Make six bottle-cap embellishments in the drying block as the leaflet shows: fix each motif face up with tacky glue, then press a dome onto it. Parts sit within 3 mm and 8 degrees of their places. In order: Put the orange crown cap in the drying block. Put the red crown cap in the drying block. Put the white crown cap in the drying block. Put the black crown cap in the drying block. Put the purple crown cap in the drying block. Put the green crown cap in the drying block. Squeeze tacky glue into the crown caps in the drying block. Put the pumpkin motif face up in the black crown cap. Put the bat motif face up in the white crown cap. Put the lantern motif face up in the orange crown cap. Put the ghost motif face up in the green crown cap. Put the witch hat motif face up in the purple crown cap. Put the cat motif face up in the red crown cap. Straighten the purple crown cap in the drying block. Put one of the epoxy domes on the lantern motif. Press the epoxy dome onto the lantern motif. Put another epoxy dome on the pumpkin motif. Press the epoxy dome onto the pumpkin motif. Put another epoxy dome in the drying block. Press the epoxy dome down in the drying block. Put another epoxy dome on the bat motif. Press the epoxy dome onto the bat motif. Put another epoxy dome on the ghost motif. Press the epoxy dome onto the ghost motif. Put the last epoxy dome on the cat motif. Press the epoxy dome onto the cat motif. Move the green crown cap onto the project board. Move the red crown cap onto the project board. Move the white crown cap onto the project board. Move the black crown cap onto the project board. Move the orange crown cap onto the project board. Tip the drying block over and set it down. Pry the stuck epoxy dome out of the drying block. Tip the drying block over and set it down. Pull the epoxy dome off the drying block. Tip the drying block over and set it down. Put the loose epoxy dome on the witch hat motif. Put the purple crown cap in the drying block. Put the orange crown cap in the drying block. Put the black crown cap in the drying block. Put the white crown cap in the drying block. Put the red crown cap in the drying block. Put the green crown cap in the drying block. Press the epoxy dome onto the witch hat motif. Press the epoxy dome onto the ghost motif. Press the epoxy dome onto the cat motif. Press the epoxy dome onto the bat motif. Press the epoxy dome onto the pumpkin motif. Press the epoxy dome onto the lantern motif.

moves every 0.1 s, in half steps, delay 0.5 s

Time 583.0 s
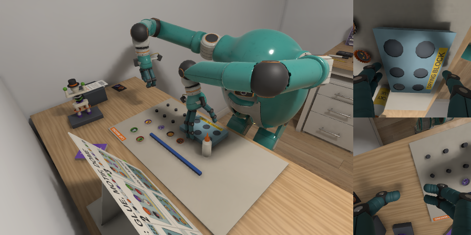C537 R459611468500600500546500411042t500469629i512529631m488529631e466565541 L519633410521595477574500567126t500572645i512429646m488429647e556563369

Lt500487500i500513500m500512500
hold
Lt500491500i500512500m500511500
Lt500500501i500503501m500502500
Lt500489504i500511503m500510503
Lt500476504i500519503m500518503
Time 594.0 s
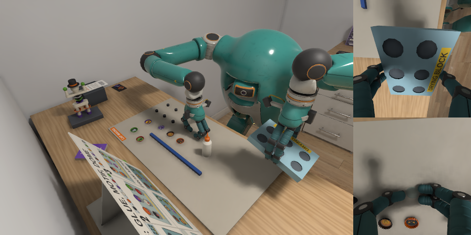C537 R510639409499600501567501426021t500480629i512518630m488518629e467585468 L570605354500600500574500567106t500563646i512440647m488440647e644558348

Ri500498500m500498500
Rt500502500
hold
R499510504
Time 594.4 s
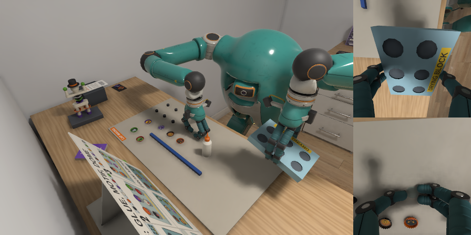C537 R510639408499600500567501426017t500482629i512517630m488517630e467585468 L570605354500600500574500567106t500563646i512440647m488440647e644558348

R499502504i500499501m500499501
R499492504e500486500
R499482504t500501500
R499478501i500498500
R499486501
hold
Rm500498500
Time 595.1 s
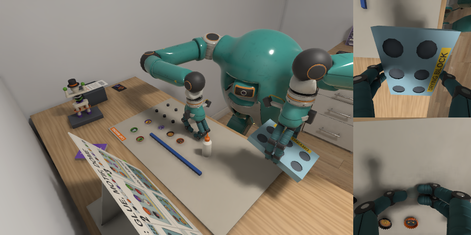C537 R510639408499600501567501426017t500483629i512517630m488517630e467584468 L570606354500600500574500567106t500563646i512440647m488440647e644558348

hold
hold
R500492500t500502500i500498499
R499484501 L497494503t500472501i500523501
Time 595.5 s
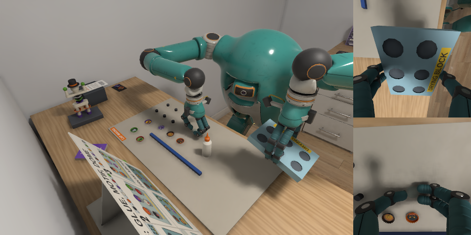C537 R510636409499600501567502426017t500483629i512517631m488517630e467582468 L570605354500600500574500567106t500563646i512440647m488440647e644558348

R486480506500504500500 L491492513
R468482514500508500500t500502499 L481492523
R441490527500512500500 L465490541
R419498537500516500500 L451490555
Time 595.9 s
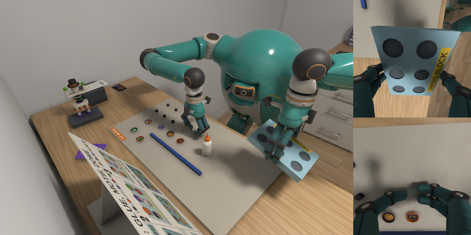C537 R510635409499600501567502426017t500482629i512516631m488516631e467582468 L570605354500600500574500567106t500563646i512440647m488440647e644558348

R405500540499518499500 L441490566e423488486
R401502541499520499500 L437488570e413482490
R401500544500520500500 L434486573e402482496
R400500543499520501500 L433488574e400484502
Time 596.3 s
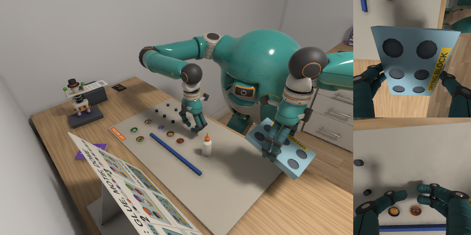C537 R505631411499600501564502423017t500482630i512516631m488516631e464580474 L567605357500600500574500567106t500563646i512440647m488440647e638558346

R404502541499520501500 L432492576499500499500e393484509
R412500538500518500500 L430494577497500497500e386484519
R433500530500514500500 L429498579496500496500e386484528
R458500518500508500500 L430504577494500495500e387486539
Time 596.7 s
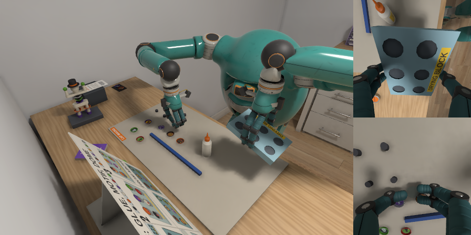C537 R487632419500600501554500416017t500482630i512516631m488516631e459580487 L555604370500600499574500567106t500563646i512440647m488440647e625556344

R479498508 L433516574491500492500e388488549
R494500503 L439532569488502492500e391502555
R500500500499502501500 L450552557485502489500e403514554
L462568544485500486500e413522555
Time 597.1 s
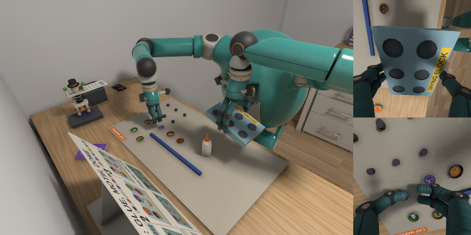C537 R464632429500600500540500408017t500482630i512516631m488516631e457579504 L538603389502600498574500567106t500563646i512440647m488440647e594552348

L474572528485500486500e429526549
L485570516485500489500e447532536
L493560507488500492500e465530522
L499544504494500495500e478522515
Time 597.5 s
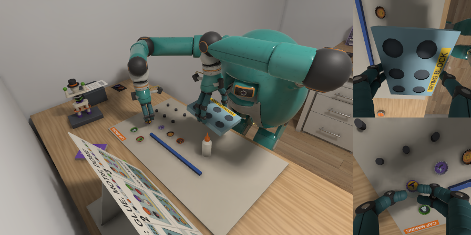C537 R460631430500600500538500408017t500482630i512516631m488516631e457579505 L524610405509599490574500567106t500563646i512440647m488440647e570553360

L501528501497500497500e488516507
L500516500e494508500
L500508500e499502501
L501502501
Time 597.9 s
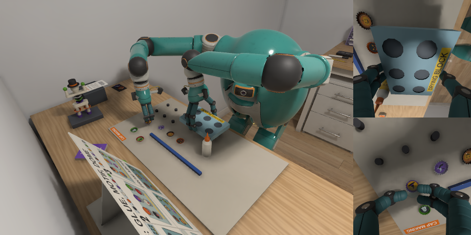C537 R460632430500600499537499407017t500482630i512516631m488516631e457579505 L519627410519596479574500567106t500563646i512440647m488440647e557559368

L501498501
L501500501
hold
hold
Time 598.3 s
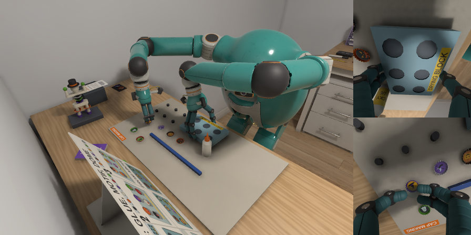C537 R460631430500600499537499407017t500482630i512516631m488516631e457579505 L519633410521595477574500567106t500563646i512440647m488440647e556562369

L500494500
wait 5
R501500501
hold
R500504500 L500500500t500480502i500516501m500517501
R500518500501500499500 Lt500494501i500505501m500505501
R503530500 Lt500501500i500499500m500499500
R501526499 Lt500502500i500498500m500498500
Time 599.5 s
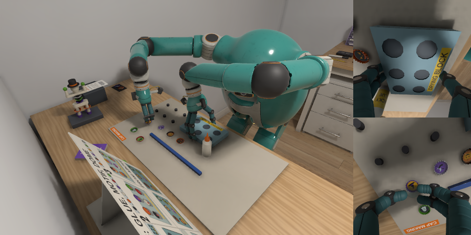C537 R460631430500600499537499407017t500482630i512516631m488516631e457579505 L519634410521595477574500567106t500563646i512440647m488440647e556562369

R500514500 L501498501t500503500i500497500m500497500
L500494503t500504500i500496500m500496500
L497488506t500507500i500492500m500491500
L493478507t500505500m500493500
L492468509
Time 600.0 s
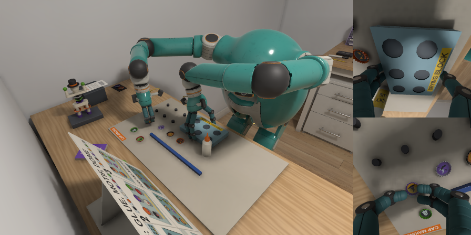C537 R460636430501600500537500407017t500482630i512516631m488516631e457581505 L519634410521595477574500567109t500565646i512439647m488439647e556562369

L492462509
L492464509
L495478506
hold
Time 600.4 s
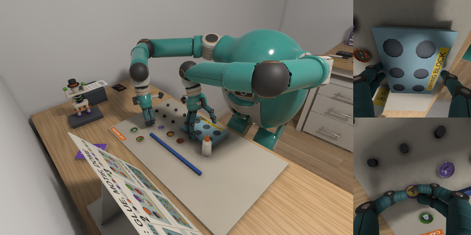C537 R460637430501600500537500407017t500482630i512516631m488516631e457581505 L519632411521595477574500567123t500571646i512432647m488431647e555561369

hold
Ri500499500m500498499 L500498500
R499500499501500501500t500501500m500499500 L500482500
R496500496t500499500i500501500m500501500 L500464497
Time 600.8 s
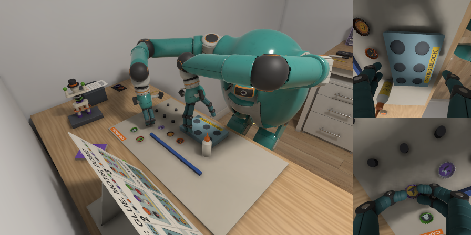C537 R460637430501600500537500407017t500482630i512516631m488516631e457581505 L517625412521595477574500567126t500573645i512429647m488429647e555558371

Rt500498500i500502500m500502500 L508444486500498503500
Rt500497500i500503500m500503500 L522430471500492503500
Rm500503500 L541436448502486507500e566458455
L557454425503482511500
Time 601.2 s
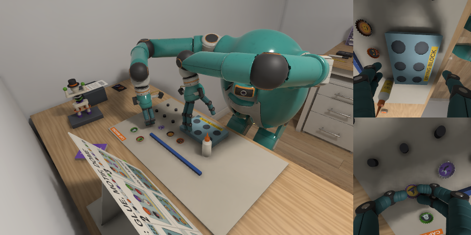C537 R460637430500600500537500407017t500483630i512516631m488516631e457581505 L517622413521595477574500567126t500573645i512429647m488429647e555557372

R501496499 L565476413505478513500
R501492499 L569492409506476511500
R500482500 L568500410506476511500
R500474500 L568500410506476511500e624510452
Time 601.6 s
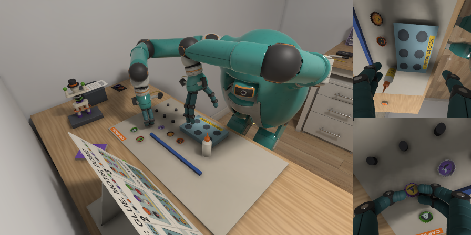C537 R460637430500600500537500407021t500480630i512519631m488519631e457581504 L522609406519596479570502571126t500573646i512429647m488429647e564549366

R500482500 L568498410507476510500e630510463
R500494500 L569498409507476510500e628516475
L568500407506476508500e623520486
L566502409507476510500e617522498
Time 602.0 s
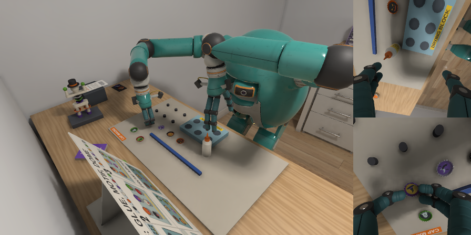C537 R460635430500600500537500407023t500480630i512519631m488520631e457581504 L536606386512598486556505583126t500573646i512429647m488429647e589550350

L565504413509476508500e609520506
L561504417507478507500
L545508438504484504500
L528506461502490504500
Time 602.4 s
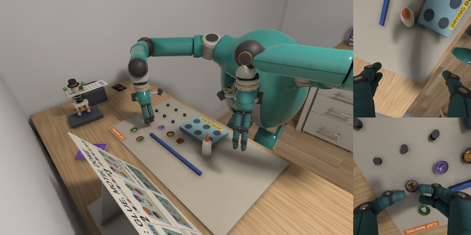C537 R460633430500600500537500407023t500480630i512519631m488520631e457580504 L551606366506600493540504592126t500573646i512429647m488429647e618553344

R500500500 L512504481
L503500494500498500500
L499500501
hold
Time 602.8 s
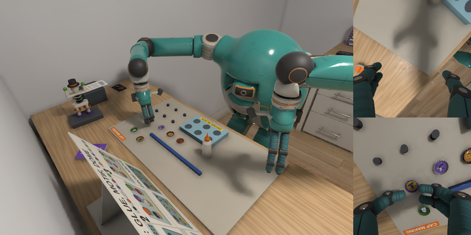C537 R460633430500600500537500407023t500480630i512519631m488520631e457580504 L564607349501600499525500597126t500573646i512429647m488429647e638557346

Rt500497500i500503500m500503500
R501504501499498501500t500491501i500509500m500508500 L500500500
R502508504
R500512503t500494500
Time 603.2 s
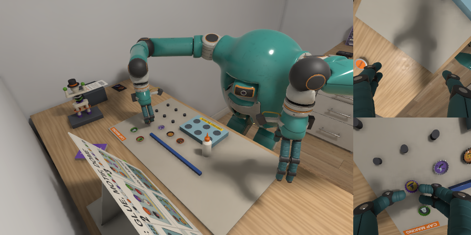C537 R460633430500600501537500407023t500480630i512519631m488520631e457580504 L566607347500600500522500597126t500573646i512429647m488429647e640558347

R500514500
R500518500t500499499
R500520500
R500518500
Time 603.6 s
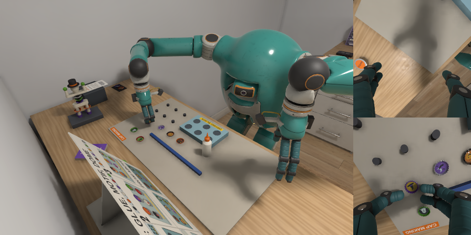C537 R460633430499600500538500408035t500473631i512526631m488525631e457580505 L565607347500600500522500597126t500573646i512429647m488429647e640558347

R500514500
R500508500
Rm500501500
hold
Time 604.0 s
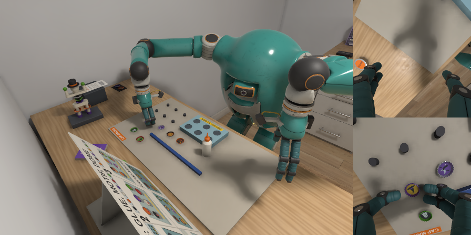C537 R460637430499600500538500408040t500471630i512528631m488527631e457582505 L565607347500600500522500597126t500573646i512429647m488429647e640558347

hold
Rt500509500i500492500m500492500
Rt500513500i500488500m500488500
hold
Rt500508500i500495500m500495500
Rt500496499i500500499m500500499
Rt500497498i500499499m500499499
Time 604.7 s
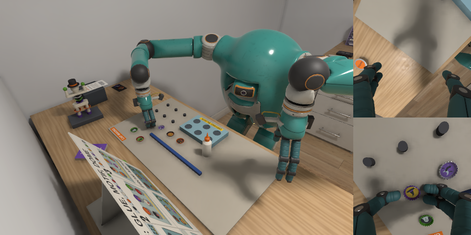C537 R460639430499600500538500408040t500471630i512528630m488527630e456583505 L565607347500600500522500597126t500573646i512429647m488429647e640558347

Rt500498498
Rt500502499i500496500m500496500
Ri500496499m500496499
hold
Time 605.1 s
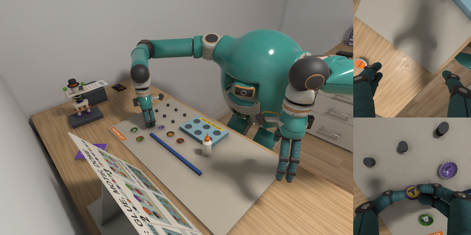C537 R460638430499600500538500408023t500480630i512520631m488519631e457582505 L566607347500600500522500597126t500573646i512429647m488429647e640558347

hold
Rt500503500
hold
hold
R499482501
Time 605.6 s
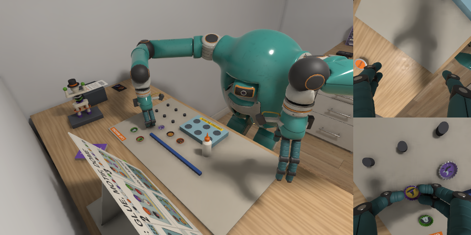C537 R460639430499600500538500408023t500478628i512519630m488518630e456583505 L566607347500600500522500597126t500573646i512429647m488429647e640558347

R501464501500502500500
R515454492
R532456483500502500500t500503499i500497500m500497500
R563472468500506500500e504484457
R588492459501508499500e507492443
R600500451500508500500
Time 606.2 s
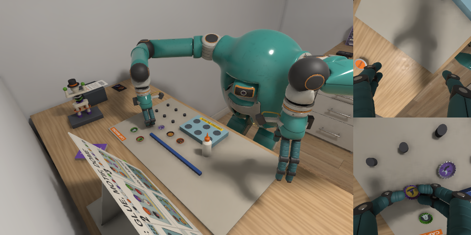C537 R460635430499600500538500407022t500478629i512518630m488517630e457581505 L565607347500600500522500597126t500573646i512429647m488429647e640558347

R606500448500510500500
R609500448500510500500
R607498447499508499500
R602500450499508499500
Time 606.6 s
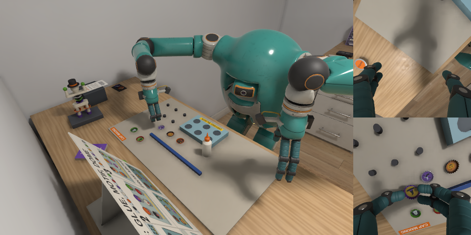C537 R473629424500600500534500406021t500478630i512517631m488517631e457578496 L565607347500600500522500597126t500573646i512429647m488429647e640557347

R595500454500508500500e536494424
R572500466500506500500
R545500479499504499500
R520500491
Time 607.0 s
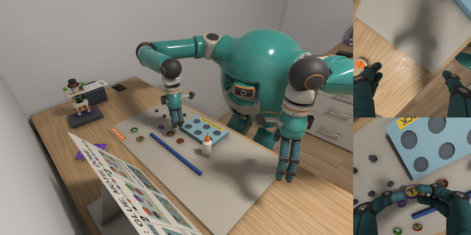C537 R497629412499600500528500404021t500478630i512517631m488517631e462579478 L565607347500600500522500597126t500573646i512429647m488429647e640557347

R506500497
hold
hold
R499516499501490499500
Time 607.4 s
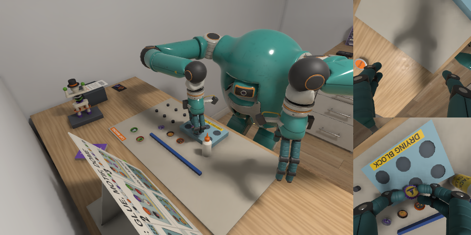C537 R513629404499600500523500403021t500478630i512517631m488517631e469579464 L566607347500600500522500597126t500573646i512429647m488429647e640558347

R498530496501482499500
R498526496
R499514499500496500500
hold
hold
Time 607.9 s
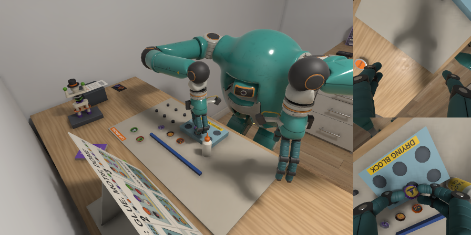C537 R514629404500600499524499403021t500478630i512517631m488517631e469580464 L565607347500600500522500597126t500573646i512429647m488429647e640557347

hold
R500502500t500502499i500499500m500499500
Rt500500501i500499500m500499500
Rt500498500i500502500m500502500
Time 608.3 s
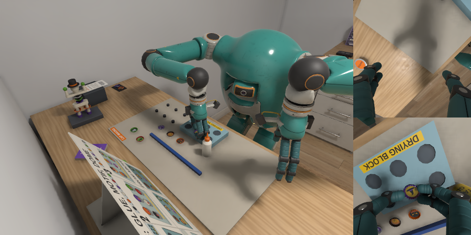C537 R513634403500600500531500405021t500478630i512517631m488517631e469582464 L566607347500600500522500597126t500573646i512429647m488429647e640557347

Rt500497500i500503500m500503500
Rt500495500i500505500m500505500
R500500500t500492500i500509500m500510500
Rt500489502i500515500m500516500
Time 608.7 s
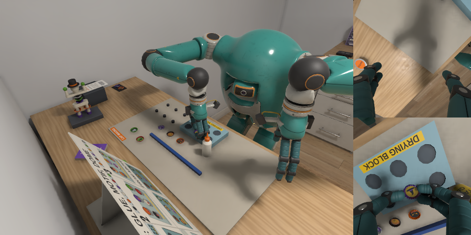C537 R513634403500600500531500405022t500478629i512517631m488517631e469582463 L565607347500600500522500597126t500573646i512429647m488429647e640558347

Ri500515500m500516500
Rt500494502m500513499
Rt500496502i500502500m500503500
Ri500498500m500498500
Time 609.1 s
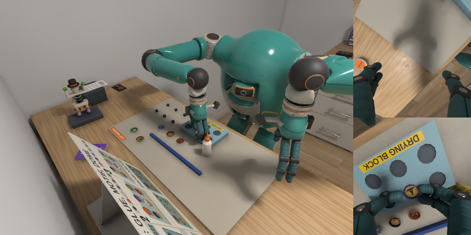C537 R513634403500600500531500405031t500473629i512522631m488521631e469582464 L565607347500600500522500597126t500573646i512429647m488429647e640558347

Rt500497502m500496501
Ri500498500
R499500501m500498500
R499496501
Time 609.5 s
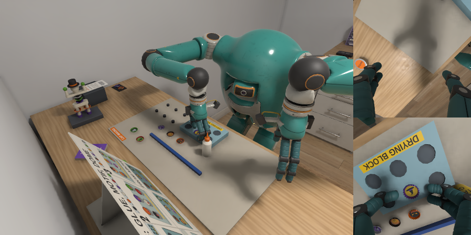C537 R513634403500600500531500405052t500466631i512535631m488537630e469582463 L565607347500600500522500597126t500573646i512429647m488429647e640558347

R500490500t500497501
R494484497500492500500t500500499
R486480495500480500500t500503498
R471486490500460500500t500503498
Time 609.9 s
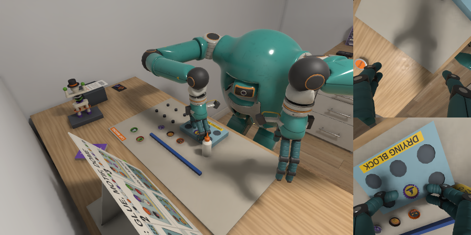C537 R513633403500600500531500405050t500466631i512533631m488533631e469581463 L565607347500600500522500597126t500573646i512429647m488429647e640558347

R454494482500436500500t500502498
R444502478499422499500t500501499
R443510476499416499500e495504509
R450516480499428501500e496504507
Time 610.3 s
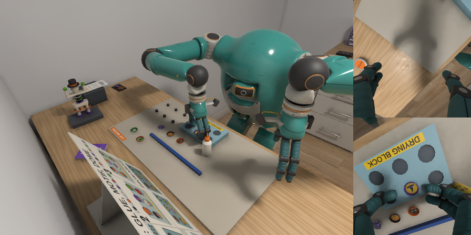C537 R513631403500600500535500406051t500464632i512532631m488532631e469581463 L565607347500600500522500597126t500573646i512429647m488429647e640558347

R466516487499448501500e499506501
R481514494500470500500
hold
hold
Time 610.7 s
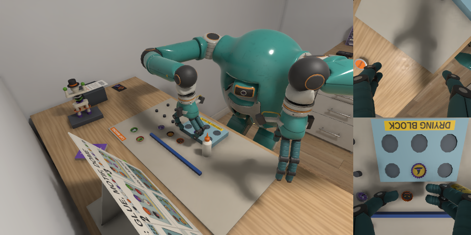C537 R501630399501600500580500440049t500466630i512532631m488532631e468581465 L565607347500600500522500597126t500573646i512429647m488429647e640558347

hold
R500520500t500508500i500491500m500491500
R500540503499500501500t500512500i500488500m500488500
R500534503t500510500i500488500m500488500
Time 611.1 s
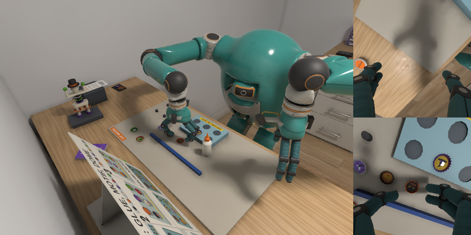C537 R496633397500600501593500463049t500467630i512532631m488532631e468582466 L565607347500600500522500597126t500573646i512429647m488429647e640558347

R500512500499500499500t500511500i500488500m500488500
R500502500t500508500i500495500m500495500
R500502500500500500500t500499500i500499500m500499500
R500504500t500496498i500499498m500499498
